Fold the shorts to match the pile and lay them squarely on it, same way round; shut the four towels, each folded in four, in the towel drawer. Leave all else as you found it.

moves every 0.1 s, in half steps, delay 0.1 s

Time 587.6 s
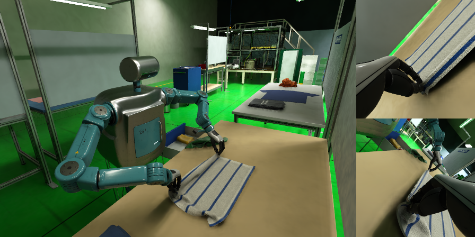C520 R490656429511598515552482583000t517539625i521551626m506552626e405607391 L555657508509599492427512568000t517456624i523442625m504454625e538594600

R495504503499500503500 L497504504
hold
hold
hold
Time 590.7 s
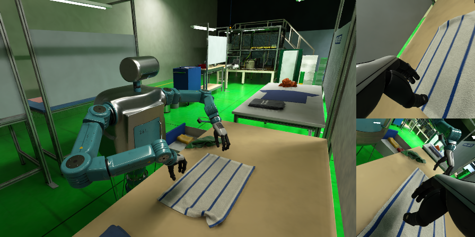C520 R495641438506600508556490583040t515519624i521574625m504574625e413600389 L556638490506599491462510592040t515481624i521426625m504426625e544589592

R533496546498502501500 L499490414499536498500
R534496544496502502500 L500492416501536497500
R534500544497504504500 L500496420501536497500
R534506544497504504500e550496516 L500504425503534496500
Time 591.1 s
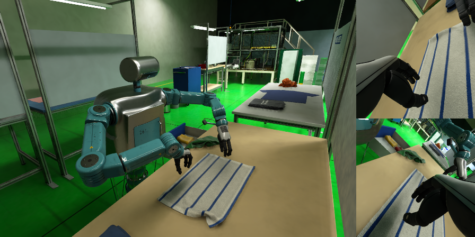C520 R502640447504600506557493582040t515519624i521574625m504574625e423601391 L556636472505599491488510599040t515481624i521426625m504426625e550590575

R533512542496502502500 L501512427502534495500
R530516541496502502500 L498518426504536494500
R530524539496502502500 L498528426504536494500
R529526537496502502500 L499532428504534494500
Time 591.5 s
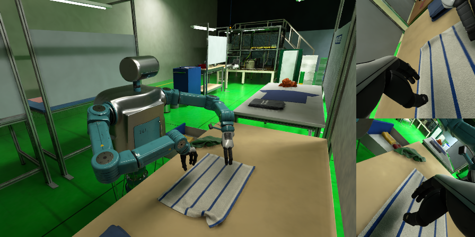C520 R508643456502600503559496581040t515519624i521574625m504574625e434601396 L555639457506600492514507599040t515481624i521426625m504426625e552592558

R525528535 L499538432504532494500
R523526531498502501500 L499538436502530495500
R518526525498502501500 L498536444503526496500
R517522521 L498534453503522496500
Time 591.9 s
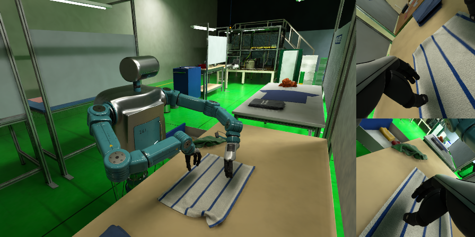C520 R514649463501600501560499580040t515519624i521574625m504574625e442604401 L555647442507600493536504593040t515481624i521426625m504426625e548596539

R512520516498500501500 L499528461502518495500
R510514513 L500522471500514496500
L501512484
R501502502
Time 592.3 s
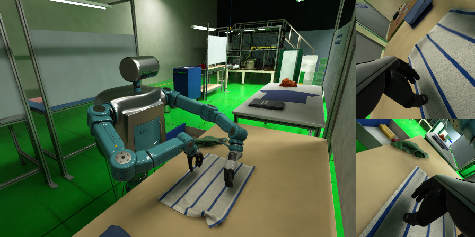C520 R516653466500600500560500580040t515519624i521574625m504574625e445606404 L555652435508599493547502588040t515481624i521426625m504426625e543598525

hold
hold
hold
R501508502 L501508502
R504516503 L502516504
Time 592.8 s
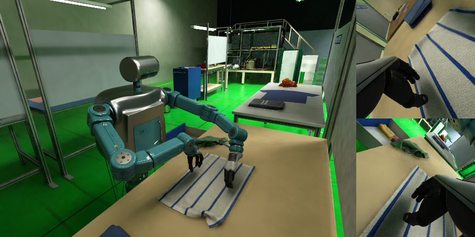C520 R516653466500600500560500580040t515519624i521574625m504574625e445606404 L555653435509599493547502588040t515481624i521426625m504426625e542598525

R504520505500502500500 L503522505
R504522503 L503522505
R502522504 L503522505502500499500
R504518503 L503518505
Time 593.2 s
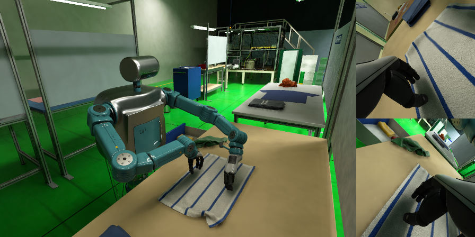C520 R517657467500600500561500579040t515519624i521574625m504574625e445608405 L556657436509599493547502588040t515481624i521426625m504426625e542601525

R503512501 L501512502
L500504500
hold
hold
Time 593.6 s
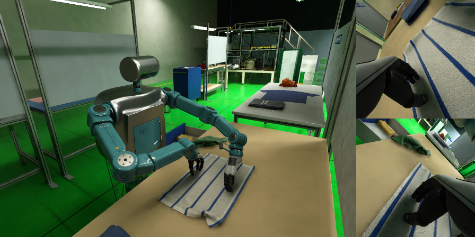C520 R517659467500600500561500579040t515519624i521574625m504574625e446610406 L556659436509599494547501588040t515481624i521426625m504426625e541602525

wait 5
L502500499
R500504500 L502504499
R500506500498500501500 L500506500
R500510500 L500510500499500503500
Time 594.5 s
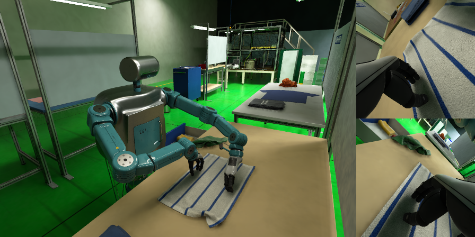C520 R517660467500600500561500579040t515519624i521574625m504574625e446610406 L556660436509599494547501588040t515481624i521426625m504426625e541602524

R500510500 L500510500
R498510501 L500510500
R500508500 L500508500
R500508500 L500508500
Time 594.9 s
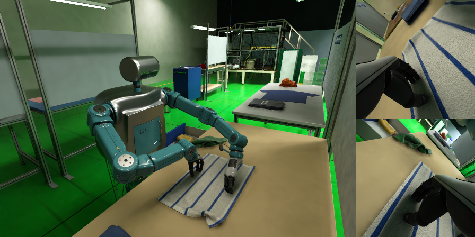C520 R517661467500600500561500579040t515519624i521574625m504574625e446611407 L556661436508599494547502588040t515481624i521426625m504426625e540603524

R500508500 L500508500
R500500500 L500500500
Rt500501500 Lt500499500
hold
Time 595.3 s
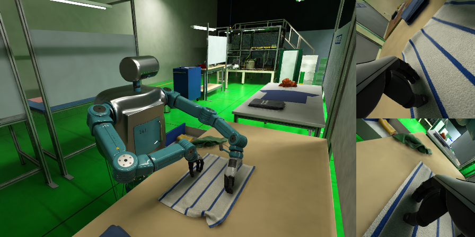C520 R517661467500600500561500579040t515519624i521574625m504574625e446611407 L556661436508599494547502588040t515481624i521426625m504426625e540603524

hold
Lt500499500
hold
R500502500
R500504500 L500504500
L500506500
R500504500m500500501 L500506500
R500506500 Li500499501
L502508499
hold
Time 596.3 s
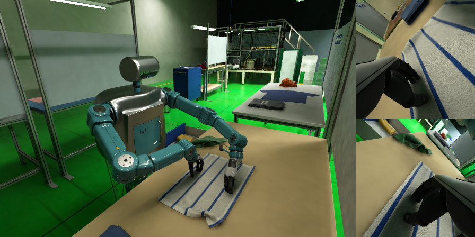C520 R517662467500600500561500579040t515519625i521574625m504574626e446611407 L556662436508599494547502588040t515481624i521426625m504426625e540603524

hold
Rt500502499m500498500 L501508502t500498500i500502500
Rt500506500i500495500m500494500 Lt500495500i500507500m500504501
Rt500505500 Lm500504500
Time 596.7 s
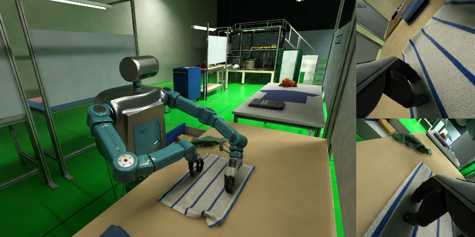C520 R517662467500600500561500579038t515520624i521573625m504573626e446611407 L556662436508599493547502588039t515480624i521427626m504426625e540603524

Ri500495500m500494500 Lt500495500i500508499m500505500
Rt500504500i500495500m500494500 Lt500495500i500508499m500505500
Rt500504500i500495500m500494500 Lm500505500
Rt500505500i500495500m500494500 Lt501495500i500505500m500505500
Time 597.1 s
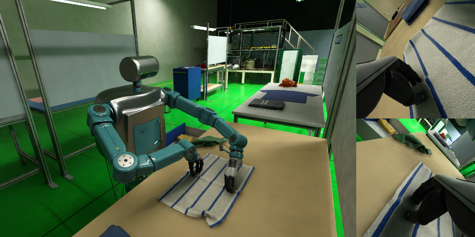C520 R517662467500600500561500580027t515524625i521567625m504565626e446611407 L556662436508599493547502588026t514475625i521436625m504432625e540603524

Rt500505500i500495500m500494500 Lt501495500i500505500m500505500
R499508498t500506500i500495500m500494500 Lt501495500i500505500m500505500
Rt500506500i500494500m500494500 Lt500495500i500505500m500505500
R499506498t501506500i500494500m500494500 Lt500494500i500505500m500505500
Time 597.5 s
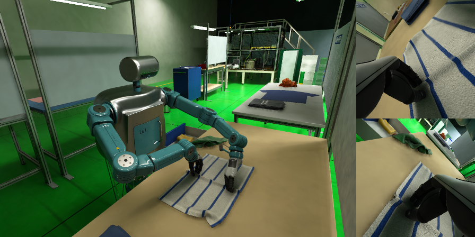C520 R517662467500600500561500580017t514529625i521562626m504559626e446611407 L556662436508599493547502588016t515470625i521441625m504439625e540603524

Rt501506500i500494500m500494500 Lt500494500i500505500m500505500
Rt501507499i500494499m500493499 Lt500494500i500506500m500505500
Rt501508499i500493499m500493499 Lt500494500i500506500m500505500
Rt500503499i500494500m500493499 Lt500493500i500507499m500505500
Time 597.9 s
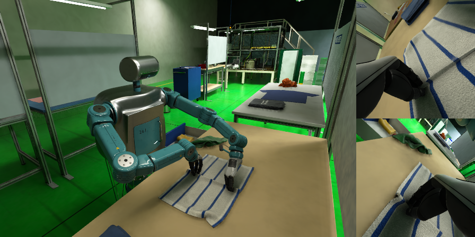C520 R517661467500600500561500580005t515533625i521554625m504553626e446611407 L556661436508599493547502588005t515466625i521446626m504445626e540603524

Ri500495500m500499499 Lt500493499i500503499m500506500
Rt500502499i500495499 Lt500496498m500506499
Rt501514496i500493497m501494497 L503508501t500491498i500505499m500502499
Rt503528490i499485493m501489495 Lt502477492i498515494m500506496
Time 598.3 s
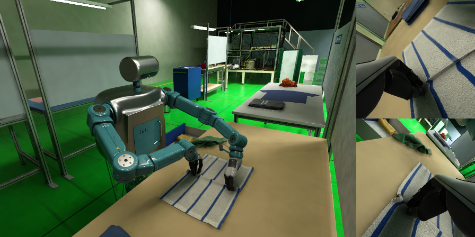C520 R517661467500600499561500580003t515533625i521550626m504552626e446611407 L556661436508599493547502588002t515465626i521447626m504449626e540603524

Rt505540481i497477487m501485492 Lt504463484i497524489m501510494
Rt506540479i499476486m501486492 Lt506456477i497528485m501513492
Ri501475486
hold
